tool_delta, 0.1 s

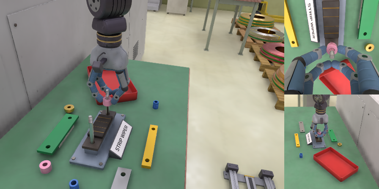R -69 342 522, -1 100 0, -98 -1 19, 19, tips 19 -16 147, 18 19 147, -18 6 143, -18 -7 143. Base. Camera 433, 3 54 84, 100 -6 0

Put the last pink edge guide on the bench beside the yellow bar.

R500500459500500500485t500510496i500486495m500498499r500502499 B500500500
